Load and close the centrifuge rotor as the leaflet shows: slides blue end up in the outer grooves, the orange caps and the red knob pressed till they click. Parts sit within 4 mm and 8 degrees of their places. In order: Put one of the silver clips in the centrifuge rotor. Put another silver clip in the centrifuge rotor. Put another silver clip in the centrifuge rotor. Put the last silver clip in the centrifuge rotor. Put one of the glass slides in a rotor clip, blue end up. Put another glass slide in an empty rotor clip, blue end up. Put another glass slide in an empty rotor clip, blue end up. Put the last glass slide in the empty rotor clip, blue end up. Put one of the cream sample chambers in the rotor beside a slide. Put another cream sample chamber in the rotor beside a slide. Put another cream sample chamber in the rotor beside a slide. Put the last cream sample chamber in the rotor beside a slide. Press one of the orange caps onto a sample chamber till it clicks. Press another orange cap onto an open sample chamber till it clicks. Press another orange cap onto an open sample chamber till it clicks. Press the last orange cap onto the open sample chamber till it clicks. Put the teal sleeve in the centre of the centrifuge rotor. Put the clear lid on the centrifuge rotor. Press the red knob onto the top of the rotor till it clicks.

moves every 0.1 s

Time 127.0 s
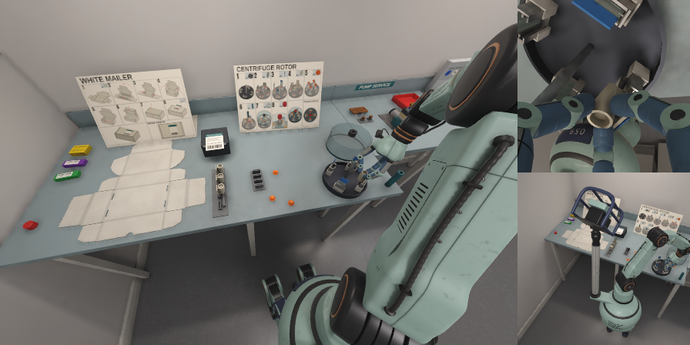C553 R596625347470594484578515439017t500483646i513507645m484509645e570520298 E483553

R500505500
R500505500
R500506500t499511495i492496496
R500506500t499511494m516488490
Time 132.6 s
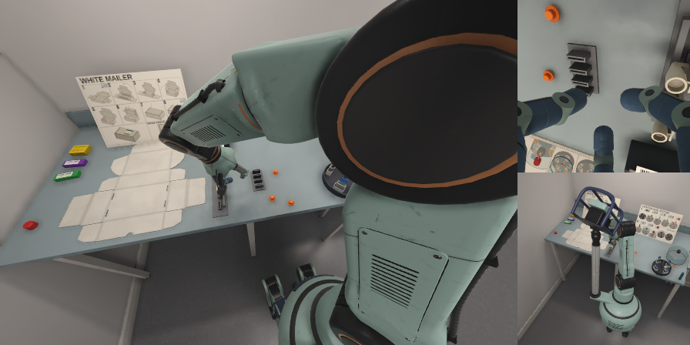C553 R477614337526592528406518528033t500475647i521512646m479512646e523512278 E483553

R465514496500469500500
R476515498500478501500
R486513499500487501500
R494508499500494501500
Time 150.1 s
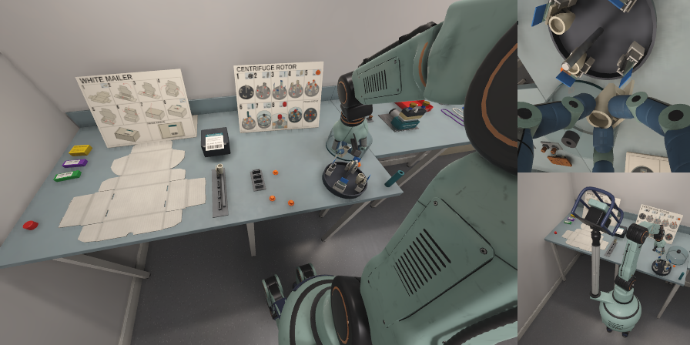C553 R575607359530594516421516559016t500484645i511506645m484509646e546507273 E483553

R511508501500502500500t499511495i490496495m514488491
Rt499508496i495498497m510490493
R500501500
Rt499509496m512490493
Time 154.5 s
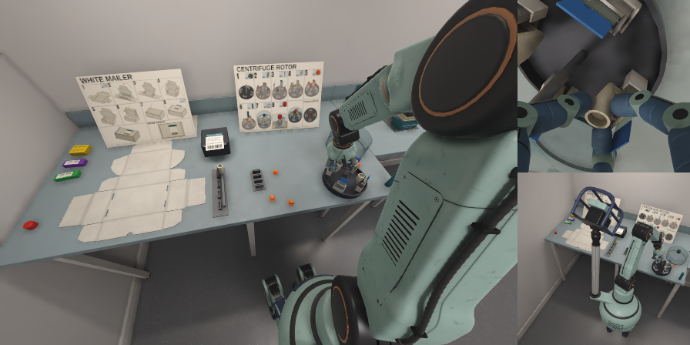C553 R577629360529595515420516558022t500480646i514508644m482509645e548512287 E483553

Rt500498500
Rt500498500m498503501
Rm499502500
R501499500t500499500i499500500m500501500
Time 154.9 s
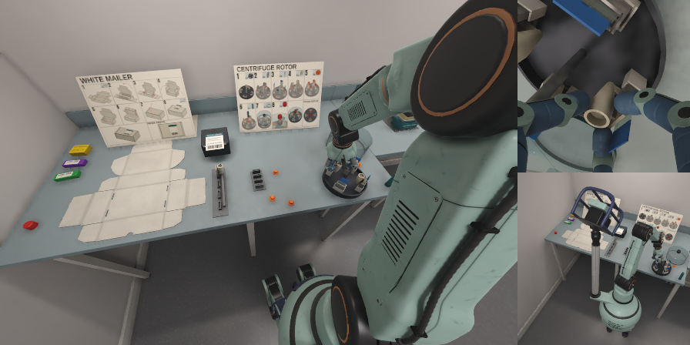C553 R577630360529594515420516558027t500478645i517509644m479511645e548512287 E483553

R501490500m501500500
R501478500m502499500
R495463500500498501500m502498500
R486452500500497501500
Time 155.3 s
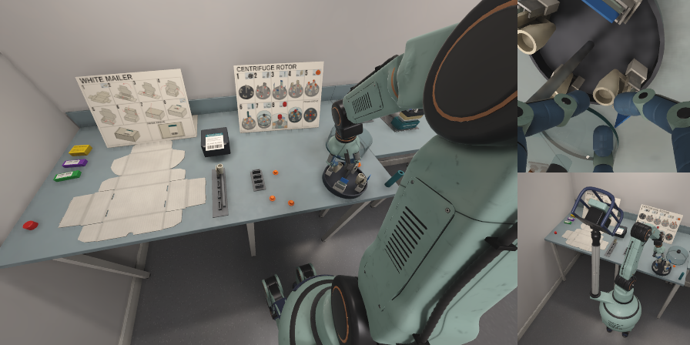C553 R576623360529594515420516558026t500478645i516509644m480511645e548509281 E483553

R468458500500494500500i503502501m500500501
R449472500500491499500t500499501i504502502m499502501
R438485499500489499500t500498501i504503502
R435492499500489499500i503502501m499501501
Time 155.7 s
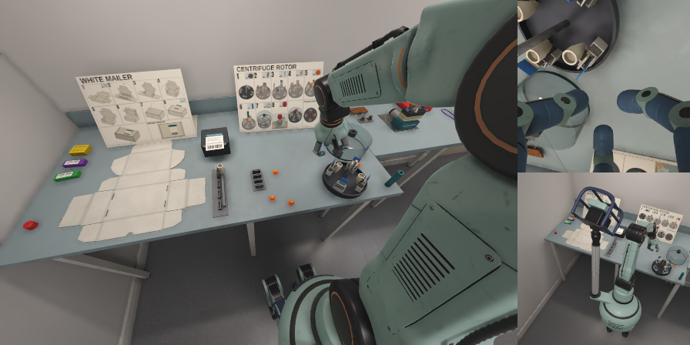C553 R556607360528594519413516547029t500477646i519511646m480511646e545506272 E483553

R434495500500488500500
R433497500500488500500m499501500
R433500499501488500500
R434502499501488500500
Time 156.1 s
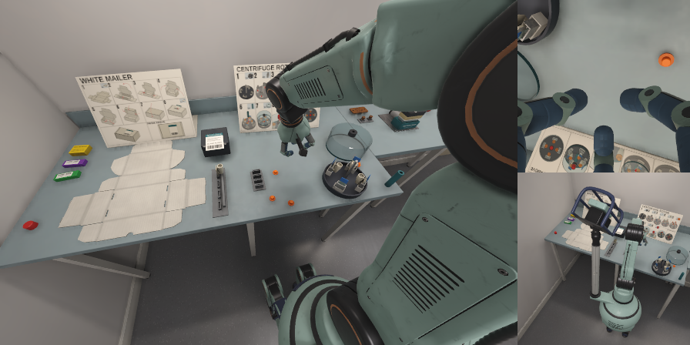C553 R528605360526593524407518532032t500476646i521512646m479512646e541507273 E483553

R433503499501488501500
R432505500501488501500
R434507500500488500500
R434509499500488500500
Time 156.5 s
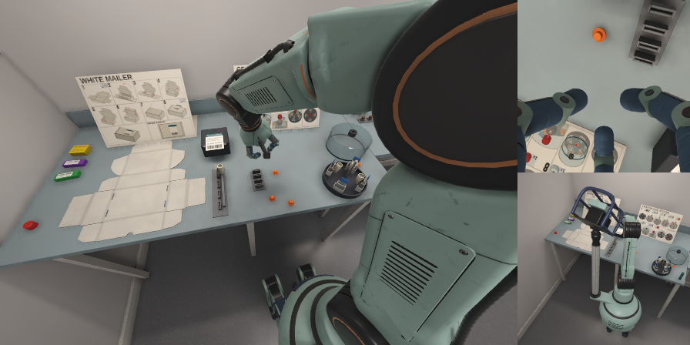C553 R499607359522593529403518515032t500476646i521512646m479512646e533510279 E483553

R434512499501488500500
R436514500501488500500
R442518500501490501500
R449522500501491501500
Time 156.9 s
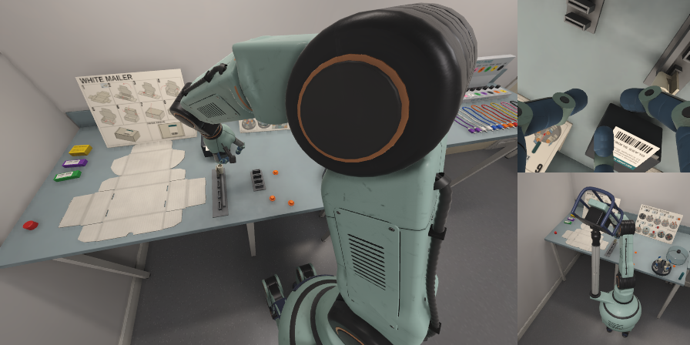C553 R471613359517593534402519499032t500476646i521512646m479512646e519517286 E483553

R465522500501493501500
R481520500
R492514500500498501500
R497506500
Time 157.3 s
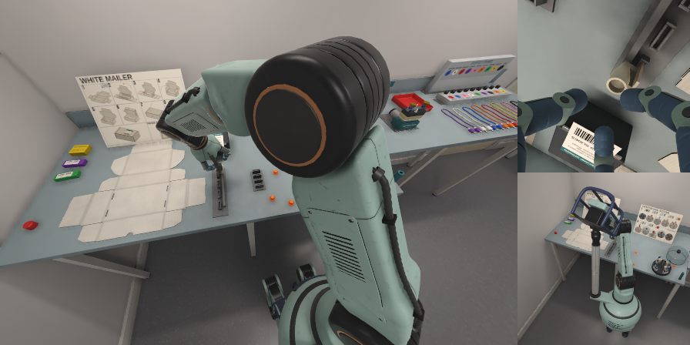C553 R461621359514592535402518492032t500476646i521512646m479512646e512522290 E483553

hold
R500500500
hold
R500505500
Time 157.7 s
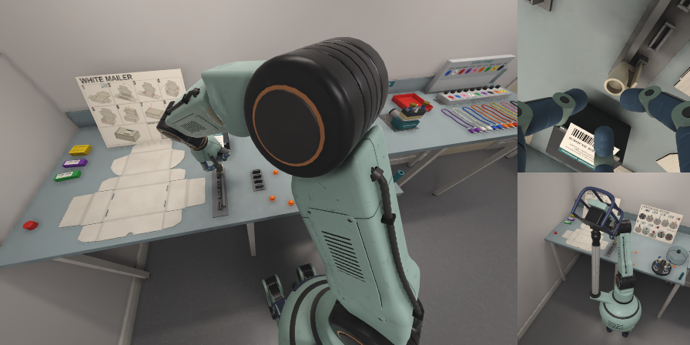C553 R461621359514593535402518492032t500476646i521512646m479512646e512522290 E483553

R500513500500499500500
R500521500
R500527500500499500500
R500521500
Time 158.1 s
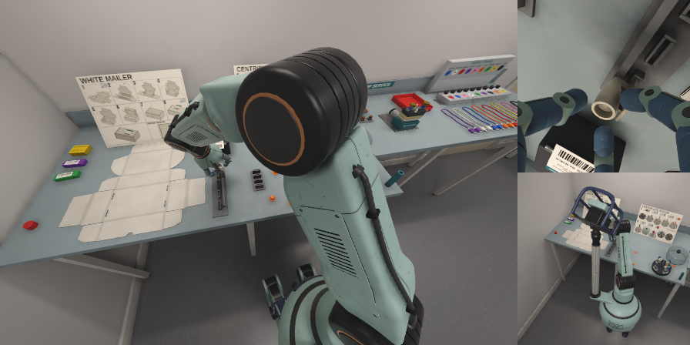C553 R461631359514593535402518490032t500476646i521512646m479512646e509524292 E483553

hold
R500501500
hold
Rt500502500i499499500m501499500
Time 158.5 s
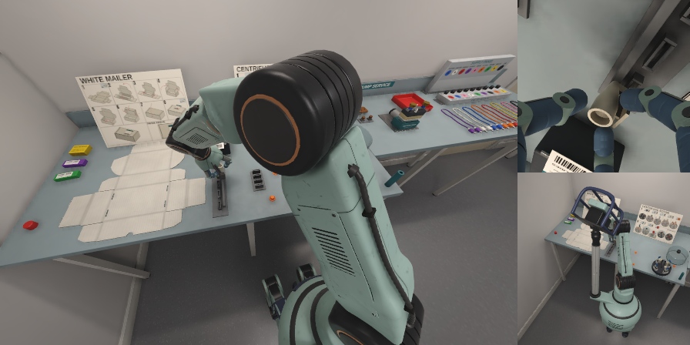C553 R461632359513593535402518490032t500476646i521512646m479512646e509525292 E483553

Rt500505500i496498500m504498500
hold
Rt500505500i496498500m504498500
Rt500501500i498499500m502499500
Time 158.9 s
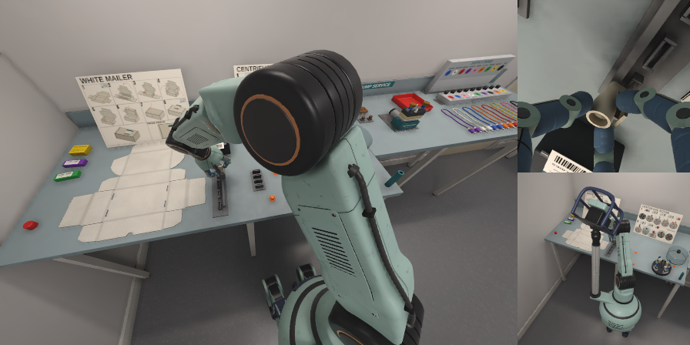C553 R461632359513593535402518490024t500481646i518510647m482511647e509525292 E483553

Rt500504498i494496497m506496497
Rt500510495i487493493m513492493
Rt500514493i483490490m518489490
Ri486493492
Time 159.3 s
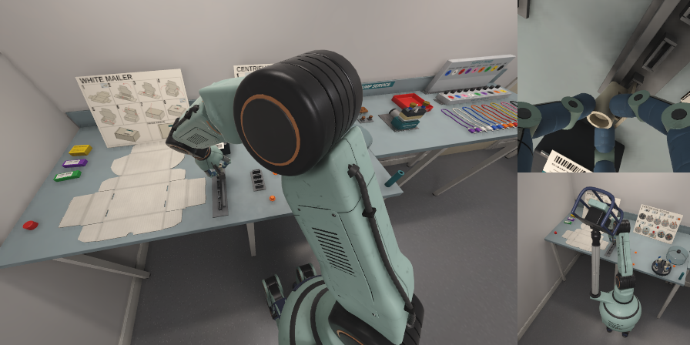C553 R461632359513593535402518490017t500484645i513507644m485510645e509525292 E483553

R500492500t500509496i491496495m513491493
R501480500500501500500t500508497i493497497m510492495
R509470498500512500500
R520466497500528500500
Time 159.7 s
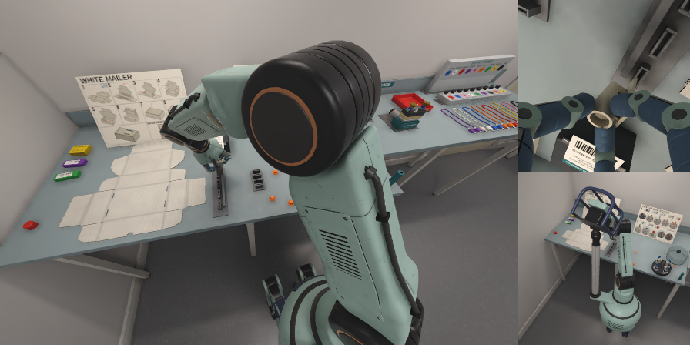C553 R463622359518593534402518503017t500483646i513507645m485510646e511523291 E483553

R529470497500540500500t500509495i491496495m512490493
R534477498499546500500t500511495i489495494m513489492
R536484498499548500500t500512494i487493493m515488490
R536487497499548500500
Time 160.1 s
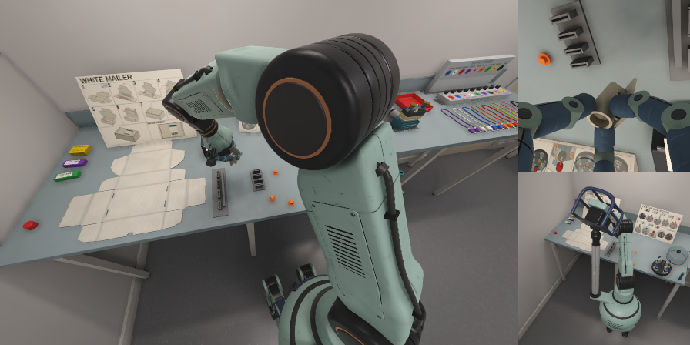C553 R478613357534593515425517564017t500484645i513507644m485509645e515522291 E483553

R536489497499548500500
R538491498500549500500i488494493
R537492498500548500500
R538493497499549500500t500509495i491496495m511490493
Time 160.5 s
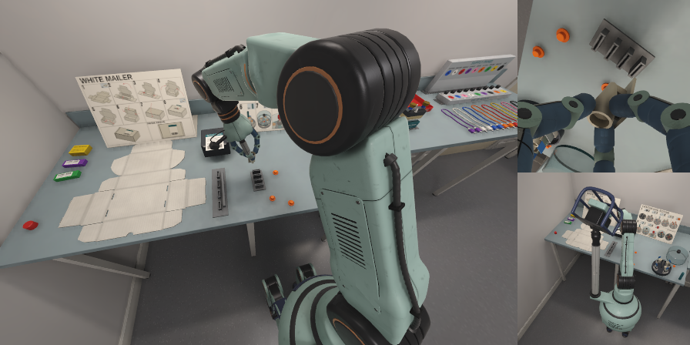C553 R495609355534593488488517598017t500484645i513507644m485509645e520522296 E483553

R538493497499548500500t500508497i493497497m509491495
R538494498500548500500m510491494
R538495497500549500500t500508496
R538496496500548499500
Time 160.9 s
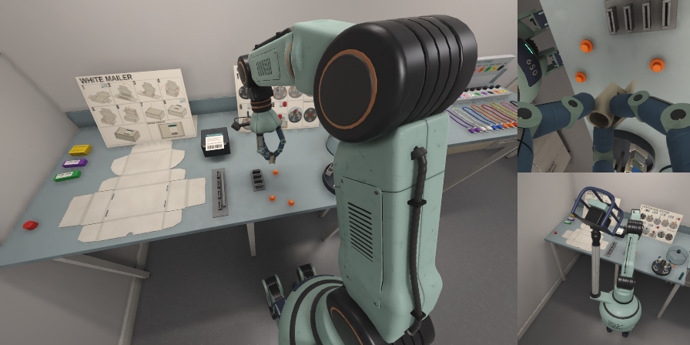C553 R511606353517593468557517580017t500483646i513507645m484509646e530520297 E483553

R539495497500547499500t500510495i492496495m512490493
R540496496500548500500t500511495i490495494m513489492
R539497496500548500500t500513494i488494493m515488490
R538497495500548499500m516488490
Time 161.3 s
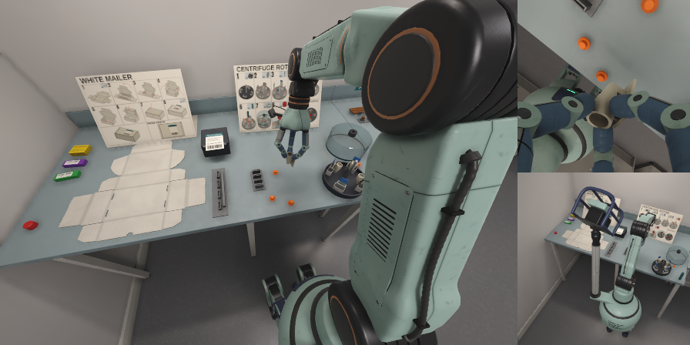C553 R527605351491593465596517520017t500483645i512507644m484509645e541516294 E483553

R538498495500548499500
R538498495501548499500i489494494
R539498494501548499500
R539499494500548500500
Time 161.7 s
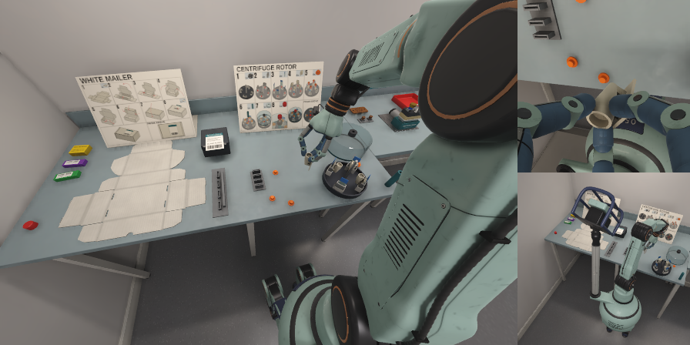C553 R543604349471593480585516450016t500483645i512507644m484509645e548511285 E483553

R538500494500548500500
R537500494500547499500
R537500494500548499500
R537501494500548499500
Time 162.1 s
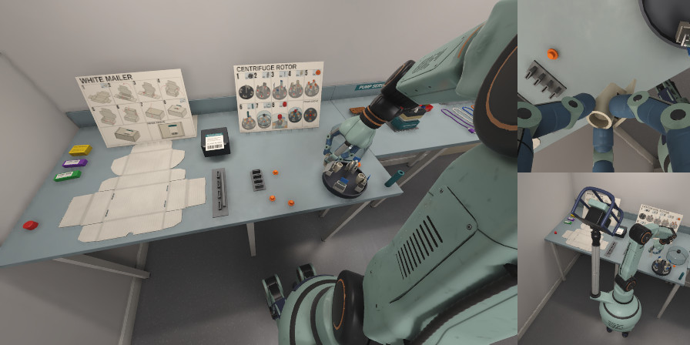C553 R560604347465594505530516406016t500483645i512507644m484509645e550507275 E483553

R536503494499548499500
R535504494499547499500
R533505495500545499500
R529506495500539499500
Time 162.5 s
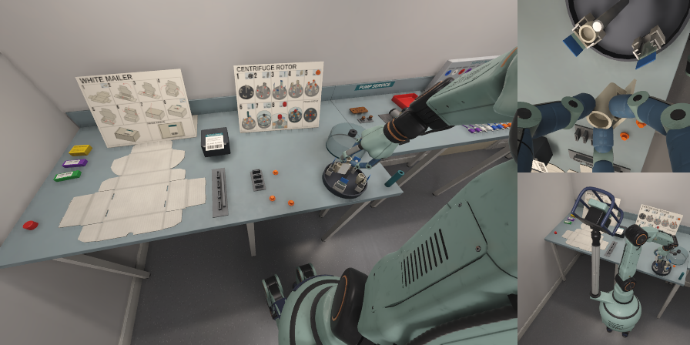C553 R573606346475594524469516406016t500483645i512507644m484509645e548505267 E483553

R522507496499530499500
R514509498500520499500
R507507500500511500500t499512494i491494495m514488491
R502503500t499509496i496497498m510491494
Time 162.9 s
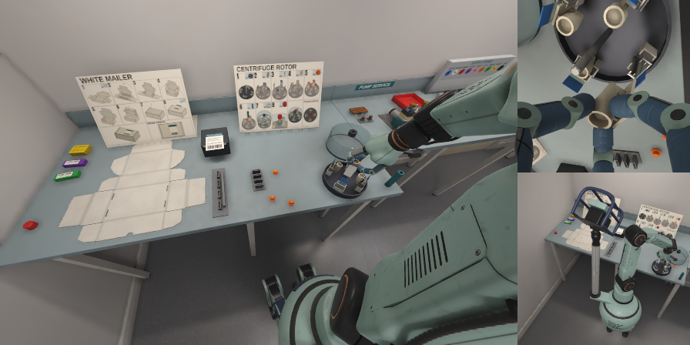C553 R580609345484594531440516422017t500483645i512507644m484509645e547505265 E483553

Rt499509496
R500500500500500499500t499509496
Rt499509496
hold
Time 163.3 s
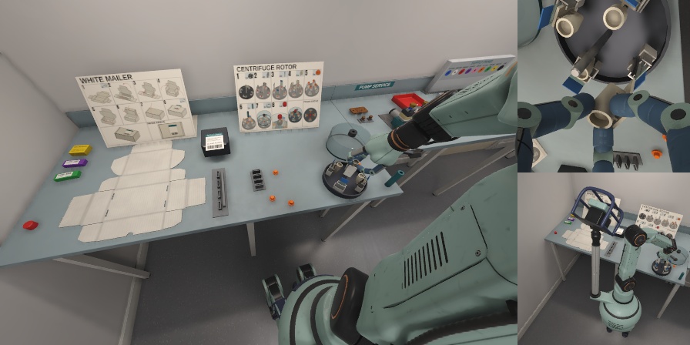C553 R581609345485594531440516422017t500483646i513507645m484509645e547505265 E483553

hold
R500501499499501500500
R500503499498503500500
R500511499498503500500
R500519499t499509496
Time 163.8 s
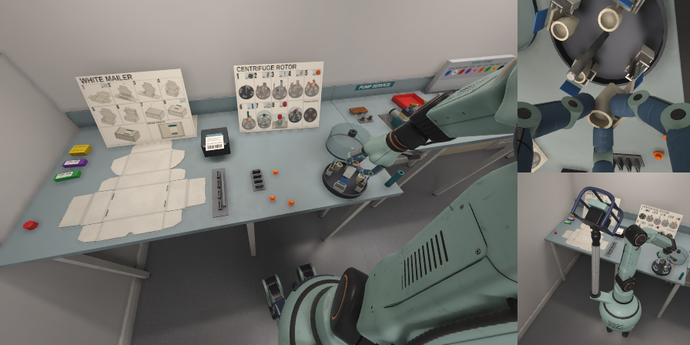C553 R581611344486595529437514423017t500483646i513507645m484509645e548505266 E483553

R499520499t499509496
R499516498t499509496m511490494
R499510498
hold
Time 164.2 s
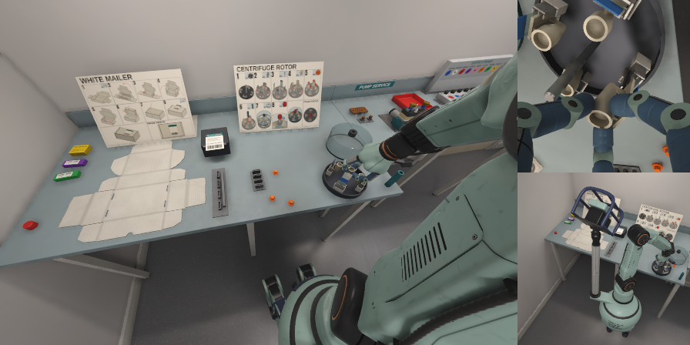C553 R580618344486595529437514424017t500483646i513507645m484509646e549506270 E483553

hold
hold
R499501500
R499504500t499510495i496498498m511490493
R499505500
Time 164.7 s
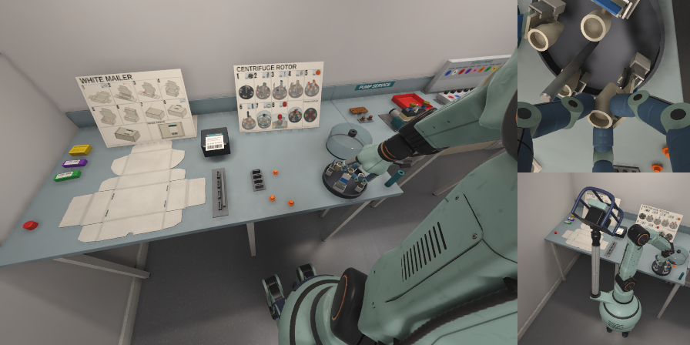C553 R580619343486595529437514424017t500483645i513507645m484509646e550506270 E483553

R500505500
R500506500t499510495m512489492
R500506500t499510495i495497497
R500506500t499510495m513489492
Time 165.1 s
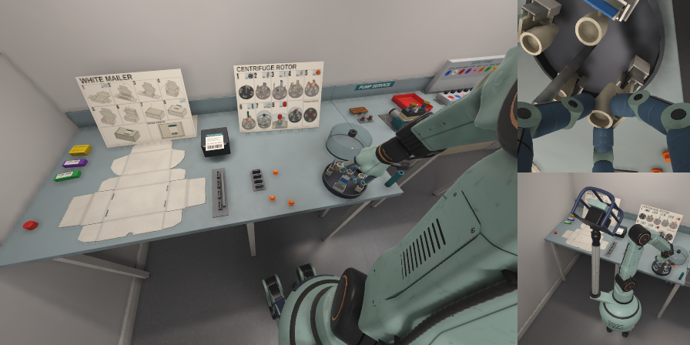C553 R580622343486595529437514423017t500483645i513507645m484509645e550506271 E483553

R500505500t499511495i494496497
R500505500t499511495
R500506500t499511494m513488491
R500506500t499512494i493496497m514488491
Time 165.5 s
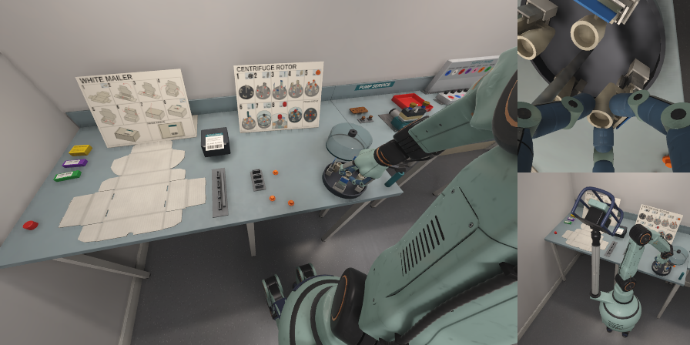C553 R580624343486595529437514423017t500483645i513506645m484509645e551506273 E483553

R500506500t499512494
R500506500t499512494
R500506500t499512494m514487491
R500505500
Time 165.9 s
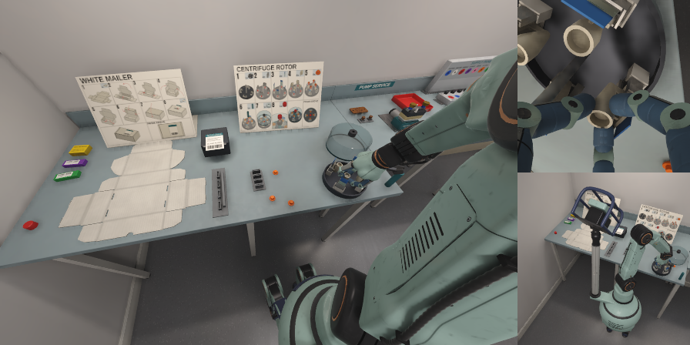C553 R580627343486595529437514423017t500483645i513506645m484509645e552507275 E483553

R500505500
R500506500
R500506500
R500505500
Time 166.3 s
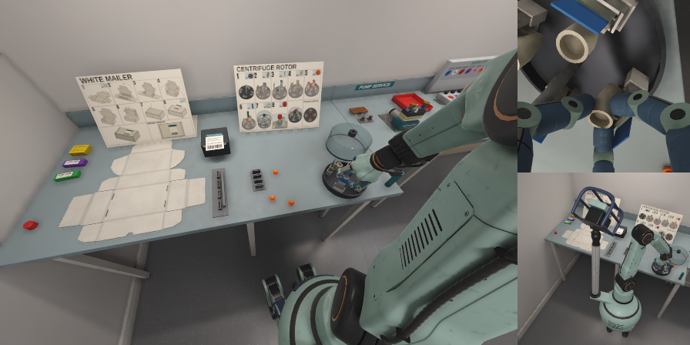C553 R580629343486595529437514423017t500483645i513506645m484509645e553508276 E483553

R500504500
R500503500500501500500t499512495m512488492
R500500500500500500500t499514493i491496495m515487490
Rt499514493
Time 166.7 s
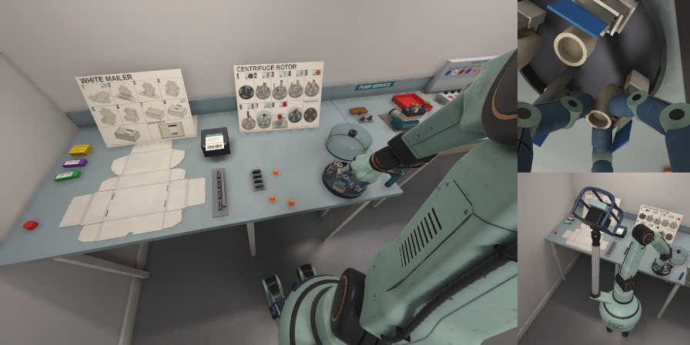C553 R580630344486595529437514424017t500483646i512506644m484508645e553508277 E483553

Rt499514492m516487489
Rt499514493i492496496m515488490
Rt499513493
Rt499513493
